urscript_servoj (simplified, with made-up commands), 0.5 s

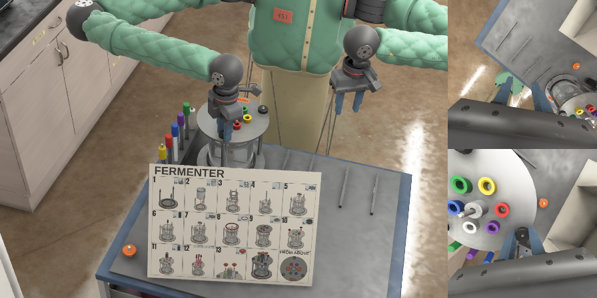R joints 94 41 -87 113 -85 94 -60, 694 -100 213, 0 0 -100, 73 69 0, 26. L joints 101 56 -83 127 104 -99 -80, 588 213 289, 0 0 -100, 46 -89 0, 40. Torso joints 714. Base. Camera 1897 184 1304, -71 -17 -68, -25 97 2
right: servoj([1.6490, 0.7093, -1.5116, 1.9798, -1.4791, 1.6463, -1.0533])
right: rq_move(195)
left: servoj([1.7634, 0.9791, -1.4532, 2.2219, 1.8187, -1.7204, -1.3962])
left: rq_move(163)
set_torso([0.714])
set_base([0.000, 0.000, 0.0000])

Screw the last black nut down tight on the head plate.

right: servoj([1.6731, 0.7119, -1.5427, 1.9816, -1.4717, 1.6236, 0.0163])
right: rq_move(255)
left: servoj([1.7644, 0.9782, -1.4528, 2.2221, 1.8196, -1.7211, -1.3950])
set_base([0.000, 0.000, -0.0003])
